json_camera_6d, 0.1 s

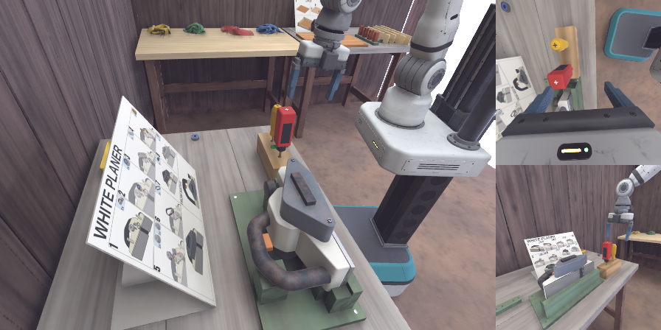R 162 -184 688, -15 79 60, 97 -1 26, 100. Base. Camera 537, 4 -78 -63
{"arm": {"position": [0.162, -0.184, 0.688], "rotation": [-0.211, -0.619, 0.757, 0.966, -0.012, 0.259], "gripper": 0.100}, "base": [0.000, 0.000, 0.000]}

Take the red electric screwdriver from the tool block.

{"arm": {"position": [0.121, -0.178, 0.682], "rotation": [-0.209, -0.620, 0.756, 0.975, -0.079, 0.205], "gripper": 0.070}, "base": [0.000, 0.000, 0.000]}
